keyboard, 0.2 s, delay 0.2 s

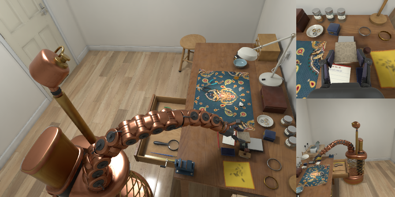R 394 1039 568, 80 58 -15, -18 0 -98, 64. Camera 1256, -11 74 66, 99 15 0

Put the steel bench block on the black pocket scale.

> d11 f4 s2 x16
